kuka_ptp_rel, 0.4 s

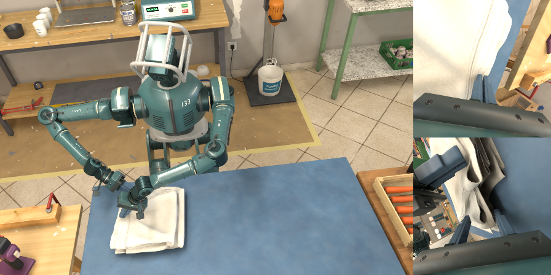R joints 92 94 -125 133 -62 21 -151, 330 -211 53, 37 73 -57, -26 -51 -82, 52. L joints 84 -10 -98 68 -84 47 75, 435 -249 62, 1 -58 -82, 1 -82 58, 2. Torso joints 333. Base. Camera 1245 93 1289, -70 3 -72, 10 99 -6

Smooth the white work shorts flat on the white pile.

R: PTP_REL {A1 -0.19, A2 1.74, A3 -0.90, A4 -0.01, A5 1.89, A6 0.26, A7 -4.27}
R: GRIP(55.1)
L: PTP_REL {A1 0.00, A2 -0.13, A3 0.00, A4 -0.15, A5 0.02, A6 0.06, A7 -0.02}
L: GRIP(6.3)
